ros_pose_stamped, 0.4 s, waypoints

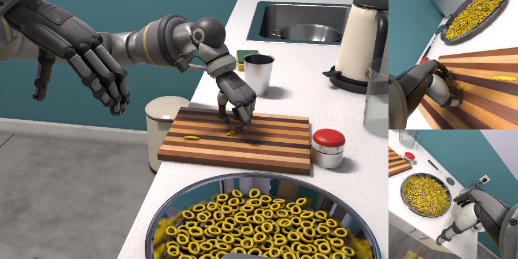R 526 -115 288, 0 0 -100, 100 0 0, 81, tips 13 -10 103, 18 89 104, 3 90 105, -11 90 102, -24 88 86. L 657 294 33, 0 0 -100, -76 64 0, 13, tips 14 -22 91, 14 -58 91, 5 -36 62, -8 -33 55, -18 -33 50. Camera 747 -549 510, -18 85 -50, 98 20 -1
right_pose: {position: {x: 0.5258, y: -0.1153, z: 0.2877}, orientation: {x: -0.707, y: -0.707, z: 0.000, w: 0.000}}
right_gripper: {position: 0.0806}
right_thumb: {thumb_x: 0.0125, thumb_y: -0.0103, thumb_z: 0.1033}
right_index: {index_x: 0.0178, index_y: 0.0890, index_z: 0.1043}
right_middle: {middle_x: 0.0033, middle_y: 0.0896, middle_z: 0.1053}
right_ring: {ring_x: -0.0106, ring_y: 0.0899, ring_z: 0.1022}
right_little: {little_x: -0.0237, little_y: 0.0878, little_z: 0.0858}
left_pose: {position: {x: 0.6569, y: 0.2937, z: 0.0326}, orientation: {x: -0.421, y: 0.907, z: 0.000, w: 0.002}}
left_gripper: {position: 0.0128}
left_thumb: {thumb_x: 0.0145, thumb_y: -0.0215, thumb_z: 0.0905}
left_index: {index_x: 0.0145, index_y: -0.0575, index_z: 0.0913}
left_middle: {middle_x: 0.0055, middle_y: -0.0364, middle_z: 0.0622}
left_ring: {ring_x: -0.0082, ring_y: -0.0335, ring_z: 0.0551}
left_little: {little_x: -0.0180, little_y: -0.0326, little_z: 0.0501}

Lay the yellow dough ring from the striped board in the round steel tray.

right_pose: {position: {x: 0.5258, y: -0.1156, z: 0.2877}, orientation: {x: -0.707, y: -0.707, z: 0.001, w: 0.001}}
left_pose: {position: {x: 0.6568, y: 0.2935, z: 0.0142}, orientation: {x: -0.421, y: 0.907, z: 0.000, w: 0.002}}
left_gripper: {position: 0.0127}
left_thumb: {thumb_x: 0.0145, thumb_y: -0.0213, thumb_z: 0.0905}
left_index: {index_x: 0.0144, index_y: -0.0568, index_z: 0.0913}
left_middle: {middle_x: 0.0055, middle_y: -0.0364, middle_z: 0.0619}
left_ring: {ring_x: -0.0082, ring_y: -0.0335, ring_z: 0.0548}
left_little: {little_x: -0.0176, little_y: -0.0326, little_z: 0.0496}
